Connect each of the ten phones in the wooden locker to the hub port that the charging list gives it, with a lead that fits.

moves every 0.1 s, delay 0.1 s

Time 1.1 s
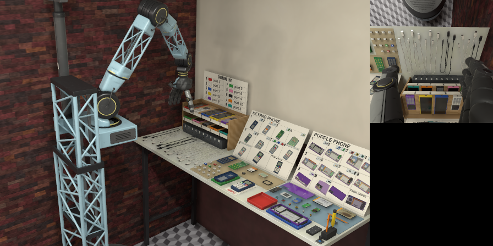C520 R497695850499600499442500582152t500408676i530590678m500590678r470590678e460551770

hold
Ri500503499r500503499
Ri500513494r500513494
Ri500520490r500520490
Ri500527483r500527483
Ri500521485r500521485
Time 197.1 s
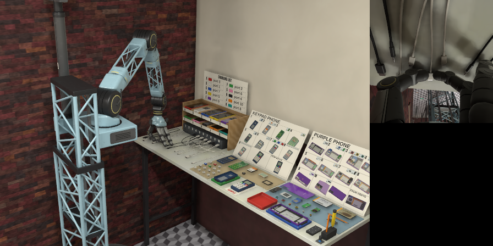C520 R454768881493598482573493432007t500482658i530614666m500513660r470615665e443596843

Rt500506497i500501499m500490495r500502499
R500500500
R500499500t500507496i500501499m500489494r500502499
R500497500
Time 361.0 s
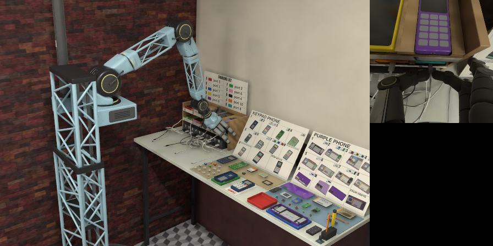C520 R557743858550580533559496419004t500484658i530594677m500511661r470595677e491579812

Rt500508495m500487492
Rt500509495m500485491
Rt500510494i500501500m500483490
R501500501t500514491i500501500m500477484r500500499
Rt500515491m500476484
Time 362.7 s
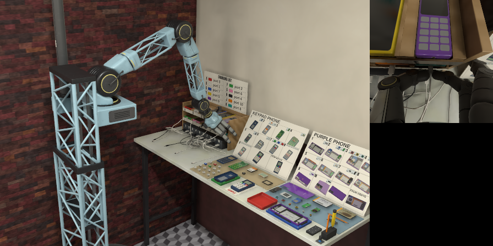C520 R558743859550580533559496419004t500484658i530595676m500512661r470595676e491579812

R500500501t500512493m500480488
R500500500t500504498m500493497
Rt500499500m500500501
Rm500501500
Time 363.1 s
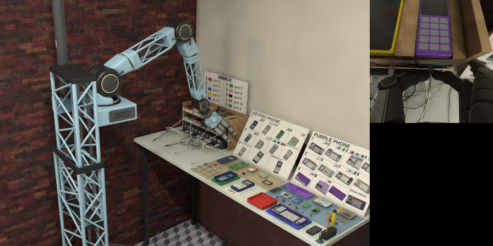C520 R558743859550580533559496419004t500484658i530595676m500511661r470595676e491579812

Rt500499500
Rt500498500m500502500
Rt500496500i500502499m500504500r500502499
Ri500504498m500505500r500504498
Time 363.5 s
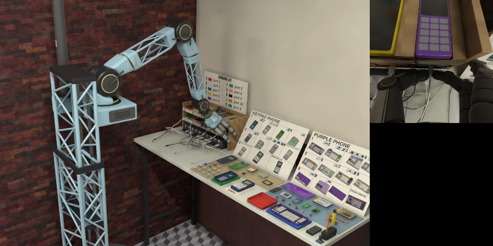C520 R558743859550580533559496419008t500482658i530595676m500513661r470595675e491579812

Rt500498500i500515492m500504499r500516492
Rt500501500i500517490r500520489
Rt500501500i500516490r500516490
R496497497t500498500i500514490m500503499r500513490
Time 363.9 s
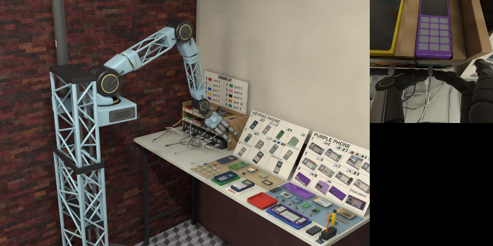C520 R558743859550580533559496419013t500481658i530612666m500517661r470614665e491579812

R491493494t500498500i500511492r500509492
R481487492i500508494m500502500r500507494
R471483491r500504497
R454479494500500501500e475472506
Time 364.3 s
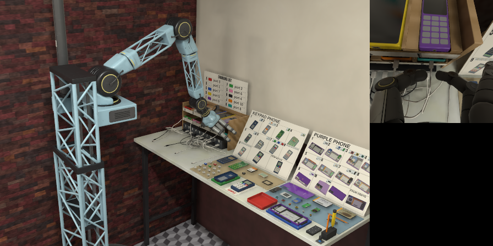C520 R551739856550580533559496419017t500479658i530624658m500519660r470624657e488573812

R441478498e466470513
R432480503499499500500i500501499e458472520
R434485505497498499500
R452492505492495498500e459485524
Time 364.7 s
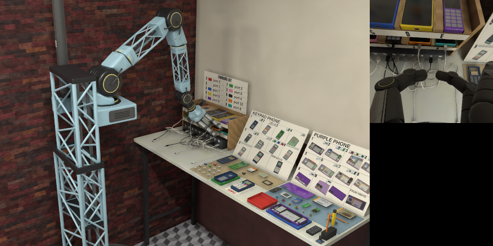C520 R526731857550580533560495420017t500479658i530624658m500520660r470625657e474562818

R472496504488492498500e460490525
R484499503485490497500e458495528
R486498503484490497500
R485498504483490497500
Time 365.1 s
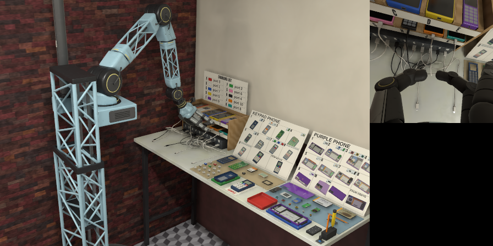C520 R518730858549583526568482429017t500479658i530623658m500520660r470624657e463560825

R485498504483488497500
R485499504482487498500
R485499503481486499500
R485499504481486499500
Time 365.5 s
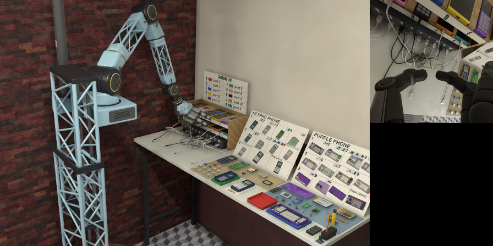C520 R511729859547587513579464450017t500479658i530623658m500520660r470624657e438561840

R483500504479484499500
R481500505475479501500
R478500505471475503500
R477500506468470506500
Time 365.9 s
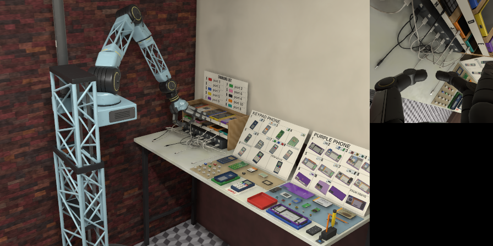C520 R504729860544590498589456487017t500479658i530623658m500520660r470624657e416567850

R475502506466467510500
R476503506467465514500
R477505505469464517500
R479506504472463520500
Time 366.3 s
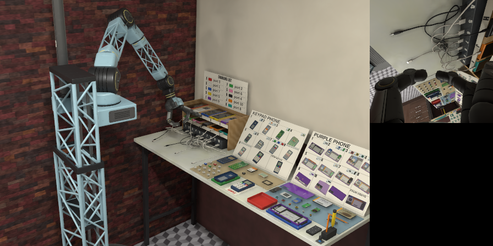C520 R494730862533591476587480546017t500479658i530623658m500520660r470624657e410571853

R480507504475463523500
R480508505478464527500
R482509505481464530500
R483511504485464532500
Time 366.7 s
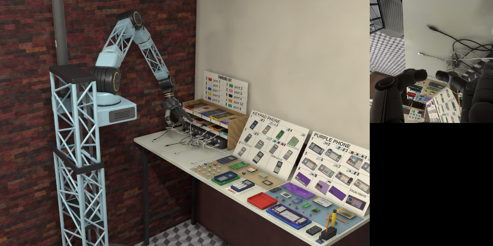C520 R485733864517591461551526582017t500479658i530623658m500520660r470624657e427572850

R484512503488465534500
R485514502492466535500
R487516502496467536500
R489518501500469537500
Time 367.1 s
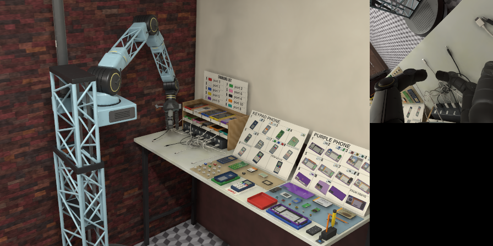C520 R478739865496588453490546588017t500479658i530623658m500520660r470624657e450578845

R490520500503470537500
R492522500506473536500
R494523499508476533500
R497523499508481529500
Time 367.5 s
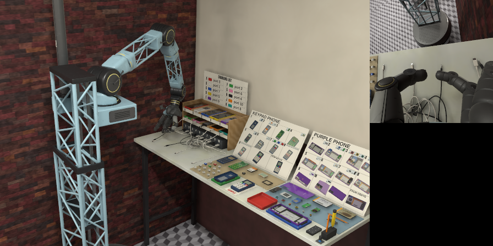C520 R474746865475584453444527578017t500479658i530623658m500520660r470624657e468588840

R498522498508485524500
R499518499506491516500
R499512499504496507500
R499507500
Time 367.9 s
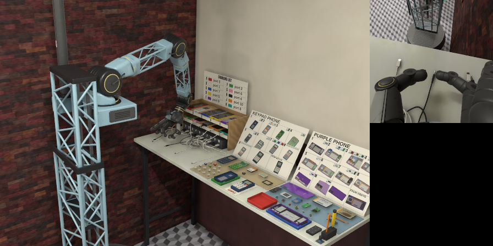C520 R473753865460580454426501567017t500479658i530623658m500520660r470624657e483602833

R499505500
hold
R500502499
hold
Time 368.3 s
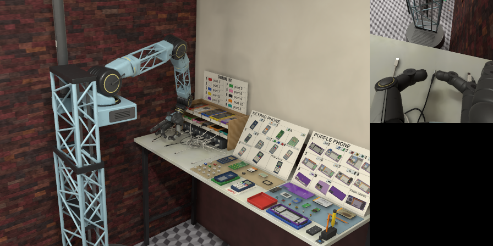C520 R473755865460580455426501567017t500479658i530623658m500520660r470624657e484604833

hold
hold
R495502495
R490504489
R489508488
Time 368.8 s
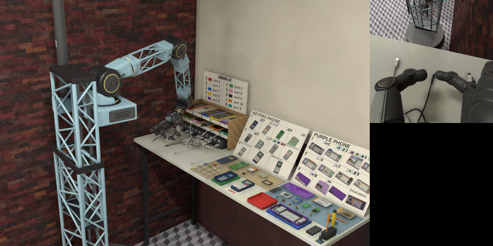C520 R471756863460580455426501567017t500479658i530623658m500520660r470624657e484603832

R493511491
R496513495
R498512497
R499507499
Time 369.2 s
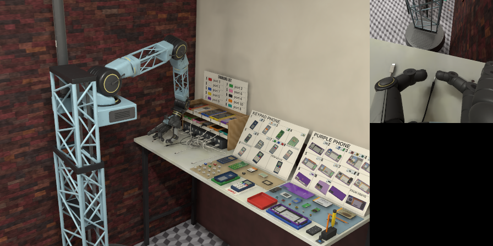C520 R469760860460580455426501567017t500479658i530623658m500520660r470624657e484606833

hold
R500500500
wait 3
R500501499
R500502499
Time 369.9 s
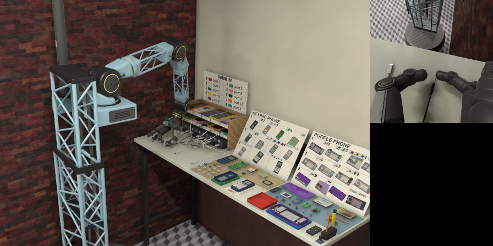C520 R468762860460580455426501567017t500479658i530623658m500520660r470624657e484607833

R500503499
R500502500
R500502500
R500502500
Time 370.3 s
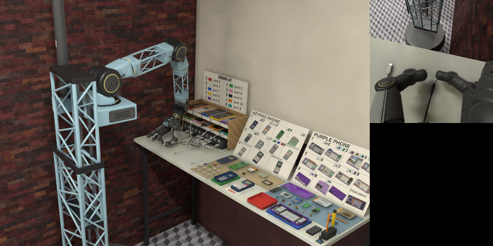C520 R468762860460580455426501567017t500479658i530623658m500520660r470624657e484607833

R500503500
hold
R500500500
R500499500
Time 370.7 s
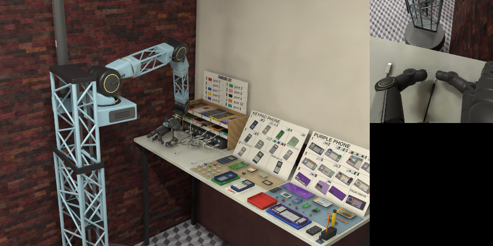C520 R468763860460580456426500567017t500479658i530623658m500520660r470625657e485608833

hold
hold
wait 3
R500501499499501500500
R501501497
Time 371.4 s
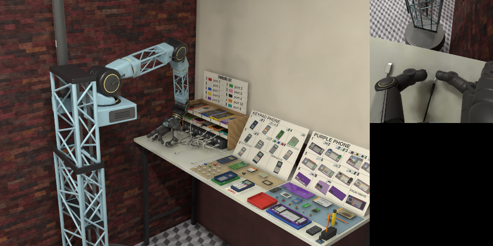C520 R468763860460580455426500567017t500479658i530623658m500520660r470625657e484608833

R503501495
R504500493
R505500491
R506500489
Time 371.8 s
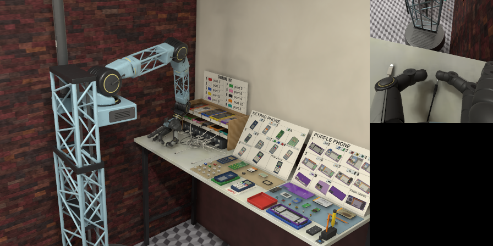C520 R470763858460580455426500568017t500479658i530623658m500520660r470626656e486607832

R506500489r500498502
R506500489r500497502
R505500491r500498501
R505500492r500497501
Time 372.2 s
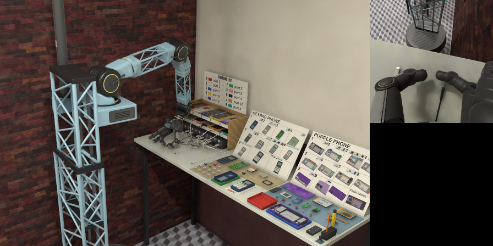C520 R472763853459580455426500568017t500479658i530623658m500520660r470625656e488606830

R504500493r500497502
Rr500501500
Rr500502499
Rr500498502
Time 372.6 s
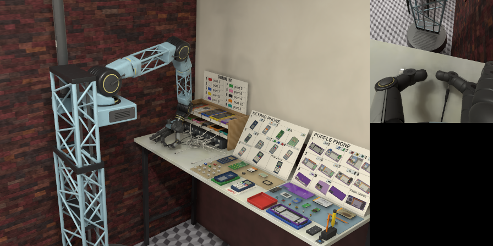C520 R473763852459580455426500568017t500479658i530623658m500520660r470626655e488606829

Rr500496504
hold
R500498500r500496503
R500493499
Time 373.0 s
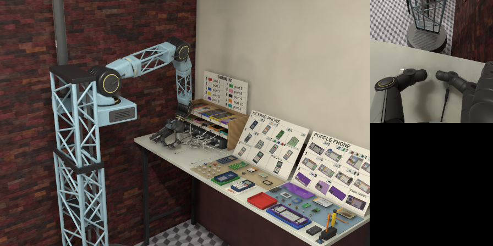C520 R473763852459580455426500568017t500479658i530623658m500520660r470624657e488606829

R497487505r500498501
R493482515r500501499
R486482531500500501500r500503498
R479484546501500502500
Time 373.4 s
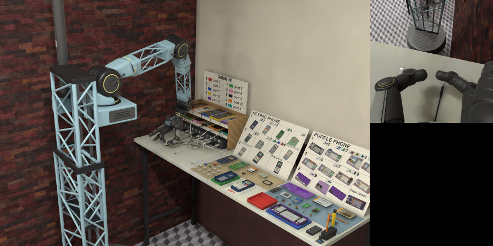C520 R470757857459580455427500568017t500479658i530623658m500520660r470624658e486602830

R475490553502499504500
R475497550504498505500
R479507540505496506500
R484515528505495506500
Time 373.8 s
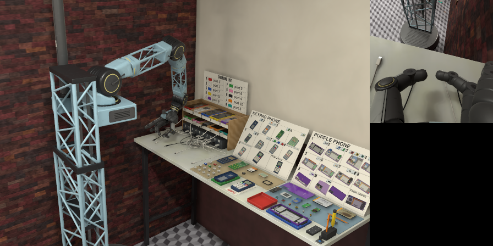C520 R461755877456579458425493565017t500479658i530623658m500520660r470625657e481608837

R489518516504496504500
R494514507503498502500
R498508501
R499505499
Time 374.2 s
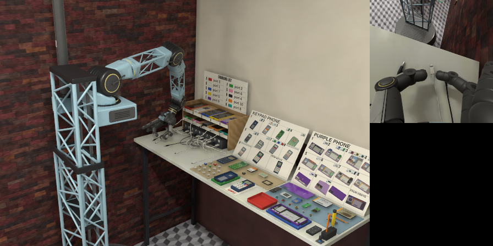C520 R458760882455579459422488562017t500479658i530623658m500520660r470625657e480615838

R500504499
hold
R500501500
hold
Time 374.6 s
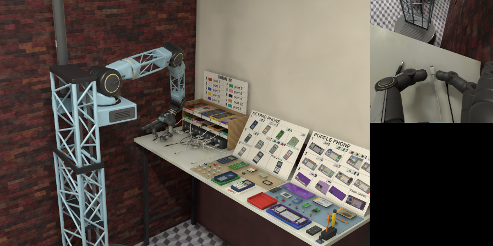C520 R458762882454579459423487562017t500479658i530623658m500520660r470625657e480616838

hold
R497504501500494500500
R495508503500488500500
R494511504500485500500
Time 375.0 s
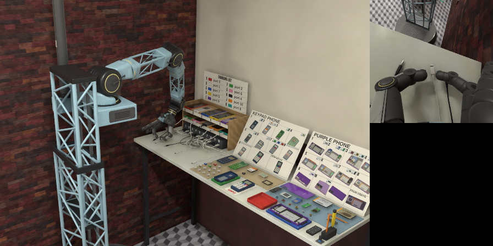C520 R457763882457579456418487556017t500479658i530623658m500520660r470625657e478618841

R496510504500486500500
R497509501500491500500
R499507500
R500506500
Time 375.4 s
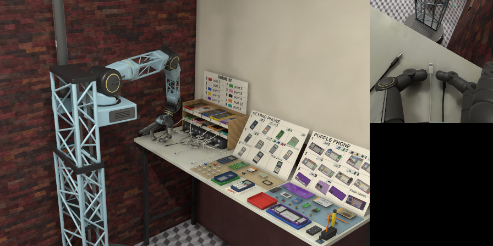C520 R456767883463579451412487545017t500479658i530623658m500520660r470625657e474622844

R500505500t500502500m500498500
R500504500t500504501m500495500
Rt500504501m500495500
R499503500m500495500
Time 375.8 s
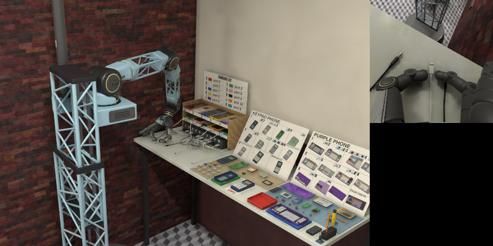C520 R457767883464579451412488545010t500482657i530623658m500516660r470625657e474623844

Rt500503501m500495500
Rm500495500
Rt500503501m500495500
Rt500499500m500498498
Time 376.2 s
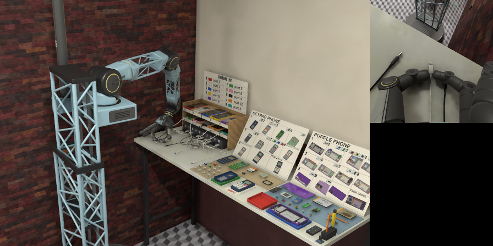C520 R457767883464579451412488545005t500484657i530623658m500512661r470625657e474623844

Rt500501499i500499501m500495496r500497502
Rt500503498i500495504m500491494r500493506
Rt500504498i500491507r500493506
Rt500505498i500492507m500490495r500492506
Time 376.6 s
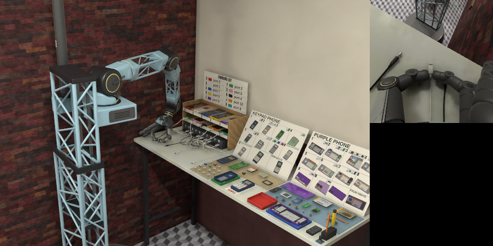C520 R456768883464579451411488545005t500483657i530620661m500512660r470620661e474623844

Ri500492506r500492506
Ri500492505r500492506
Ri500492505r500492506
Ri500492505
